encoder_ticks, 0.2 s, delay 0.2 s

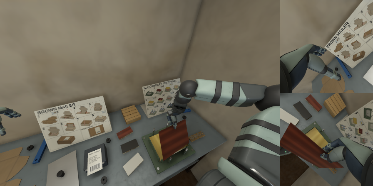R joints 157 58 30 122 74 -25 -40, 343 -325 248, -57 -1 -82, 82 2 -57, 0, tips 12 33 104, 22 40 105, 5 44 105, -8 37 46. L joints 145 48 35 77 52 -20 -60, 581 404 359, 0 0 -100, -100 0 0, 81, tips 13 10 103, 18 -89 104, 3 -89 105, -11 -90 102. Torso joints 820. Base. Head -22 37. Camera 134 -33 718, 74 -30 -60, -38 -93 0
3832,2703,2394,3440,2891,1765,1597,0,12,33,104,22,40,105,5,44,105,-8,37,46,3703,2591,2452,2927,2642,1816,1371,81,13,10,103,18,-89,104,3,-89,105,-11,-90,102,820,0,0,2048,1795,2469

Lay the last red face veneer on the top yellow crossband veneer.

3697,2602,2372,3270,2824,1713,1522,0,15,48,98,18,33,102,5,38,102,-8,37,46,3702,2590,2452,2925,2642,1815,1371,81,13,10,103,18,-89,104,3,-89,105,-11,-90,102,820,0,0,2048,1795,2469
